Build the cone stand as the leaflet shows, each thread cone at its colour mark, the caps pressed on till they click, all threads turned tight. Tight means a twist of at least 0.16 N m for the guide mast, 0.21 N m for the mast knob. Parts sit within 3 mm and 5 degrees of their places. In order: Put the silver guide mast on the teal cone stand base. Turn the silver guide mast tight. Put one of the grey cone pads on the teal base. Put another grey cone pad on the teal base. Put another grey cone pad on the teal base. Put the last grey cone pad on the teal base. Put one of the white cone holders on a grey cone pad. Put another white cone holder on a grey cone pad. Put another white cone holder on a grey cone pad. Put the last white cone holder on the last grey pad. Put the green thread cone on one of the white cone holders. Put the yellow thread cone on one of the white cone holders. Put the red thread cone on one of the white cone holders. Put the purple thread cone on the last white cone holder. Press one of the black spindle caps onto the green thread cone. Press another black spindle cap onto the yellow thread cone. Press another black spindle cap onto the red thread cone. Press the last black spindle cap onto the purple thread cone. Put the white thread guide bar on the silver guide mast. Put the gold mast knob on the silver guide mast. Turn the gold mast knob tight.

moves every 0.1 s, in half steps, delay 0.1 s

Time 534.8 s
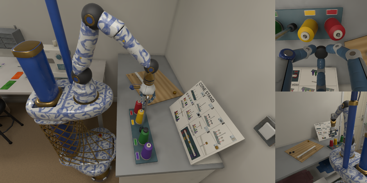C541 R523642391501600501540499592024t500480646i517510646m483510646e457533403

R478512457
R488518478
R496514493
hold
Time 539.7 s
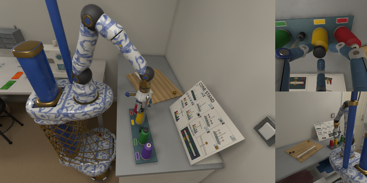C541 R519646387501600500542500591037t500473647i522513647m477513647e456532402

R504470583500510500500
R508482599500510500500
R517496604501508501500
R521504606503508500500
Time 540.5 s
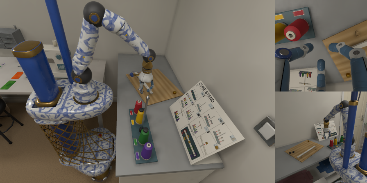C541 R526643428501600501553499585037t500473647i523513647m477513646e462534413

R524520605504506498500
R524520603504506496500
R525520601504506496500
R525520604506506497500
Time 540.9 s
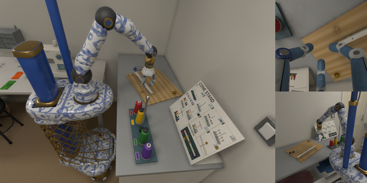C541 R531647451502600502557497582037t500473647i523513647m477513646e472539420

R527520603506506497500
R525522601504506496500
R525522601504506496500
R525522601506506497500
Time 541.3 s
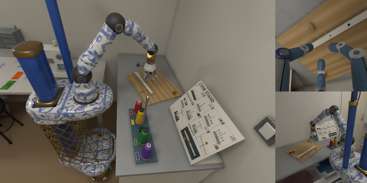C541 R537652473504600504561494579037t500473647i523513647m477513646e480547431

R527522603507504496500
R528524601506504494500
R527524600506506494500
R528524601508506494500
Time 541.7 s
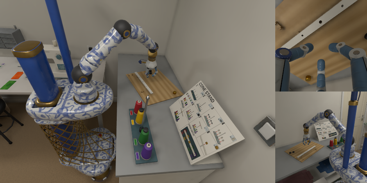C541 R543657495506600507563490577037t500473647i523513647m477513646e486558444

R528524601510506493500
R527524600510506493500
R527524600510504493500
R529524597508504491500
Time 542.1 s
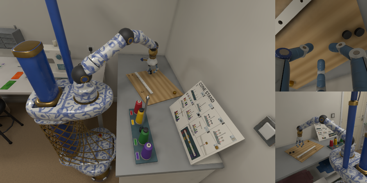C541 R549662517510599512566484573037t500473647i523513647m477513646e490573457

R528526593508506491500
R526528586510504493500
R519528559508502494500
R514526532
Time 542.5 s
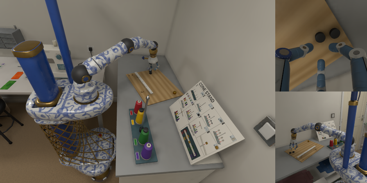C541 R554668537515597517568478570037t500473647i523513647m477513646e490593468

R507514513
R504506504
R503500500501502499500
hold
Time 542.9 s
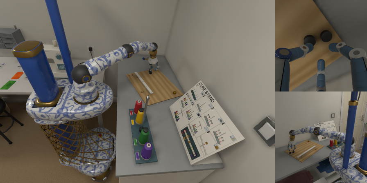C541 R555671540516597518568476569037t500473647i523513647m477513646e490597469

hold
hold
R503504500
R501508501499498499500
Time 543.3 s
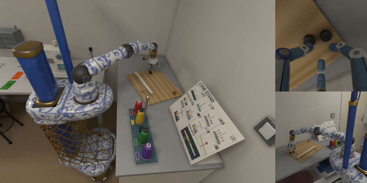C541 R555671540517597518568475569037t500473647i523513647m477513646e490597469

R501510501
R501510501
R501510501501500499500
R501510501
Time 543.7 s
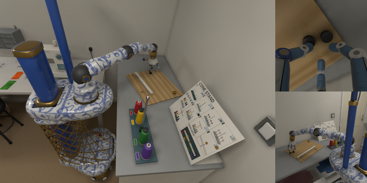C541 R556673540517597518567475570037t500473647i523513647m477513646e490599470

R500510500
R500500500
hold
Rt500498500
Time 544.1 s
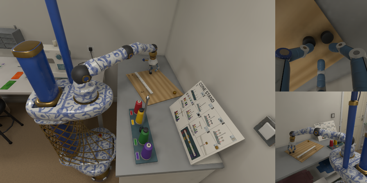C541 R556674540518597518567475570037t500474646i523513647m477513646e490599470

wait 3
Rt500499501
hold
R500504500
R494506494
R487504485
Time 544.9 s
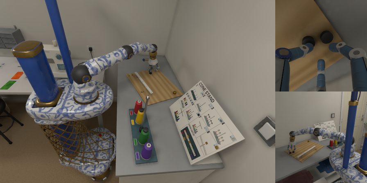C541 R555674540518597518567475569036t500475646i523513647m477513646e490598469

R480504478t500497501
R475502474t500495502
R474502475t500494502
R477502478
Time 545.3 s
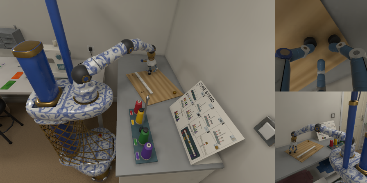C541 R550674535518597518567474569036t500476646i523513647m477513646e489585466

R485504483t500493502
R494504492
Rt500493502
Rt500492502
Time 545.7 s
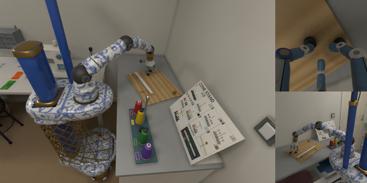C541 R549674533518597518567475569036t500475646i523513647m477513646e489582464

Rt500491502i501501500m499500500
R499494499497500503500
R499480499494498506500t500491502
R499476499489496509500t500494502
R496482496483492515500t500503500
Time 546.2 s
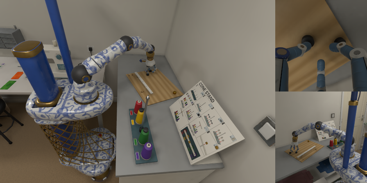C541 R548671532515598515567479571043t500466648i524514647m476513647e489583465

R491492492481488517500t500506499
R488496489481486517500
R485500486485484513500t500503499
R484506485490484507500
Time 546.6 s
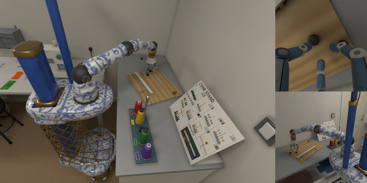C541 R546670530502600503562496578040t500471647i524514647m476513647e490596469

R488514489496488504500
R494524494499494501500
R499522499
hold
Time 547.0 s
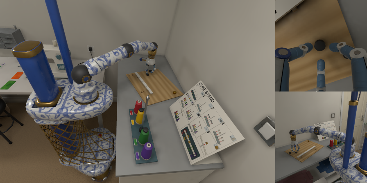C541 R544673528500600500556500583040t500472647i524514647m476513647e490596469

hold
hold
R497510497
R497520494
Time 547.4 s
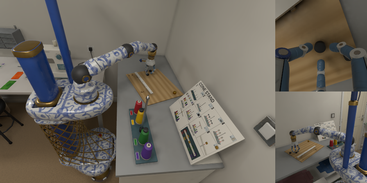C541 R543675528500600500556500583040t500472647i524514647m476513647e490596469

R498522496
R499520499
hold
R500502500
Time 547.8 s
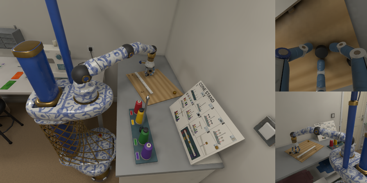C541 R543679527500600500556500583040t500472647i524514647m476513646e491597469

Rm500501500
hold
Rt500503500i498498500m502499501
Rt500509500i493496500m507496500
Rt500512500i490494500m510494500
Rt500503499i496498499m505498499
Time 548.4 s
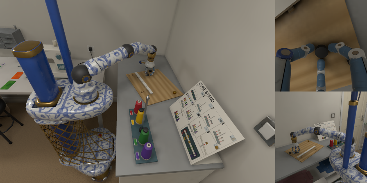C541 R543678527500600500556500583027t500480647i519511647m480511647e491597469

Rt500506497i492495496m509495496
hold
R499498499i493496497m507496497
R497480494
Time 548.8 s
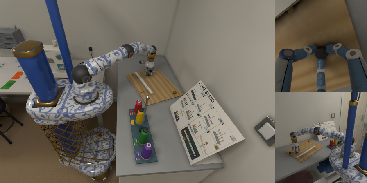C541 R543679527500600500556500583024t500481646i517510646m482510646e491596469

R497460486
R492454459
R485458428
R481460407500500500500
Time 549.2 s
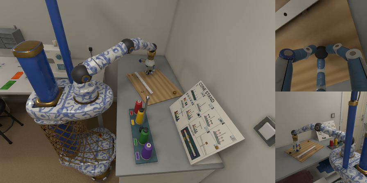C541 R541670519500600500556500583024t500481646i517510646m482510646e490580462

R479464397
R479468394
R479470394
R479470394
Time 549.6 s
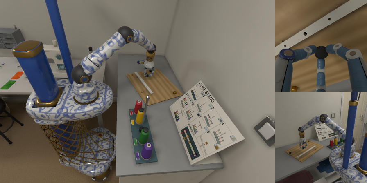C541 R536663497500600501556499583024t500481646i517510646m482510646e486560447

R479470394497500500500
R480470396
R480472393
R480472393
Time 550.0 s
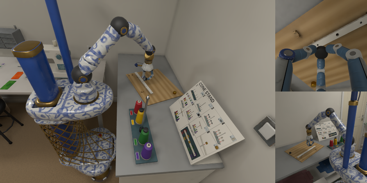C541 R532657474501600501556499583024t500481646i517510646m482510646e479547433

R480472396
R479472394
R482474394
R482474394
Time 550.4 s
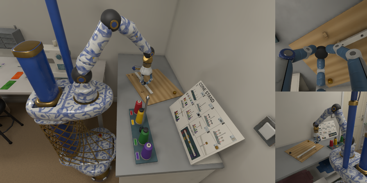C541 R527652452501600501556499583024t500481646i517510646m482510646e470538421

R482474394
R480474393
R480476393
R480478393
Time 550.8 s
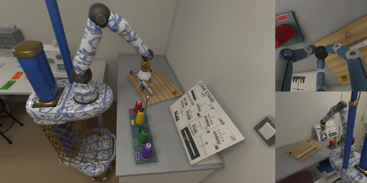C541 R522646429501600501556499583024t500481646i517510646m482510646e460533413

R482480394
R483486401
R485492417
R493506446
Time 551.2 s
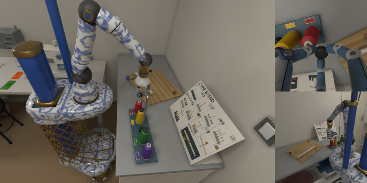C541 R518643408500600501556499583024t500481646i517510646m482510646e453531409

R496516472
R500514489
hold
hold
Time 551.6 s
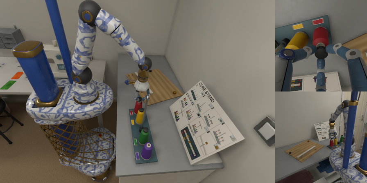C541 R517646405500600500556500583024t500481646i517510646m482510646e454531408

hold
R500500500
R499504499
R499508499
R499508499
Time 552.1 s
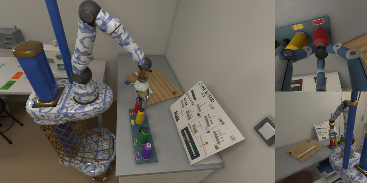C541 R517646404500600500556500583024t500481646i517510646m482510646e455531408

R500508500
R500508500
R500506500
hold
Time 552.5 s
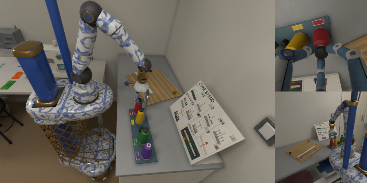C541 R517648404500600500556500583024t500481646i517510646m482510646e456532407

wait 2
R500502500t500508497i490493495m511493495
R500506500t500513494i483490491m518489490
R500510500t500514494i482489491m519489490
R500512500501498499500
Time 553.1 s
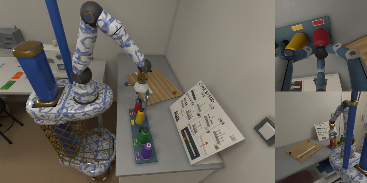C541 R517649404500600500556500583022t500481646i517509646m483509646e457532407

R500514500
R500514500500500500500
R500512500m517490491
hold
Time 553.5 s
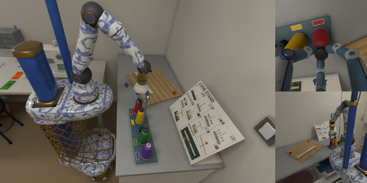C541 R517650404500600500556500583021t500482646i516508646m483508645e457532407

hold
R500500500
hold
hold
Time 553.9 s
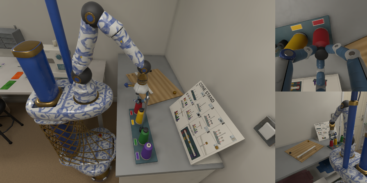C541 R517650404500600500556500583021t500482646i517508646m483508645e457532407

R500502500
R500500500
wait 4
Rt500507497i491495495m509495496
Rt500501500i499500500m501500500
Rt500499500i501500500m499500500
Rt500498500i501501500m499500500
Rt500498500i501501500m499501500
Rt500498500i502501500m498501500
Rt500495500i505503500m495503500
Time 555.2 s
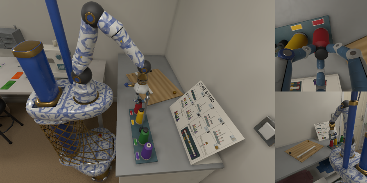C541 R517650404500600500556500583027t500479646i519510647m481510646e457532407

Rt500495500i504503500m496503500
hold
hold
R499492504t500499500
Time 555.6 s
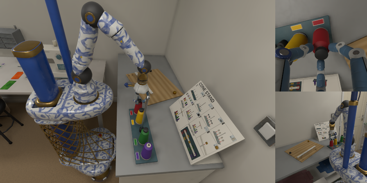C541 R517650404500600500556500583037t500474646i523513647m477512646e457532407

R496480510i500501500m500501500
R494470527500502500500
R494462552500504500500
R499466576500506500500
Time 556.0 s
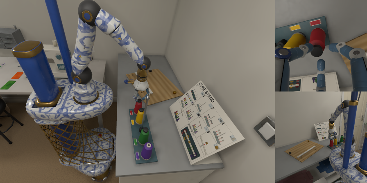C541 R516644411501600500557500582037t500473646i523513647m477513646e452531409

R508480596503504500500
R516494606503504500500
R520504607503504500500
R525512607504502498500
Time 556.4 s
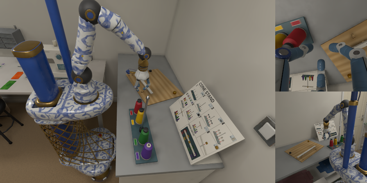C541 R519642432501600501560499580037t500473646i523514647m477513646e455532414

R528516607506502497500
R528518607
R527518605503502497500
R528520604504504496500
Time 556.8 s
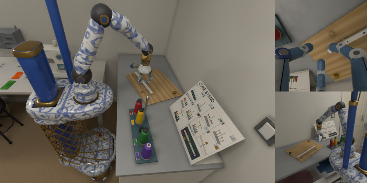C541 R525646455502600502561497579037t500473646i523514647m477513646e466536421

R530520602507504496500
R530520602507502496500
R531522604507502496500
R531524604507502496500
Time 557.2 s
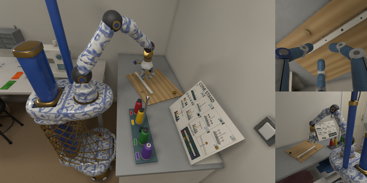C541 R532650477505600505563493577037t500473646i523514647m477513646e476544431

R531524604507502493500
R531524604507502493500
R532524602508502494500
R534524601510502493500
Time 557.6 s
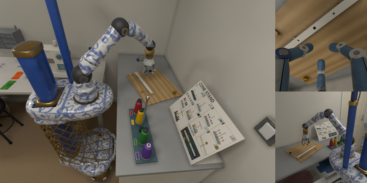C541 R539655500508599509564488576037t500473646i523514647m477513646e483555444

R532524600511502491500
R531524601511502491500
R532526602512502490500
R534526601514502488500
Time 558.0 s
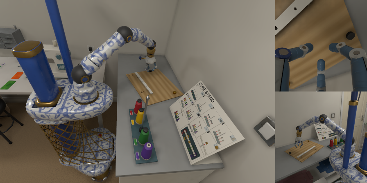C541 R546660522513598516564479574038t500473646i523514647m477513646e487568456

R534526601514502488500
R534528598514502488500
R532530594515502487500
R526530574512502487500
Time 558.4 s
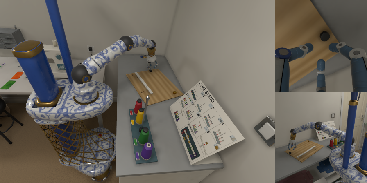C541 R552666544521595524563468570038t500473646i523514647m477513646e488588468

R518528545508502491500
R510522521506500494500
R507510507
hold
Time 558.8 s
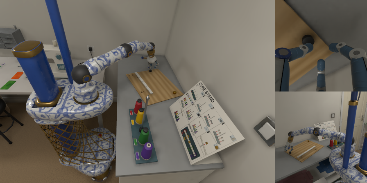C541 R555670550525593528562463569038t500473646i523514647m477513646e488598472

hold
hold
hold
R500500500
R503504500
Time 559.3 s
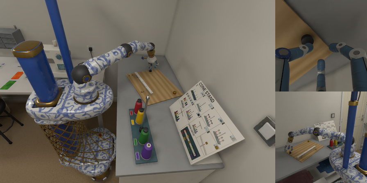C541 R555670550525593528562463569038t500473646i523514647m477513646e488597472

R503508500
R503510500
R501510501
R501510501
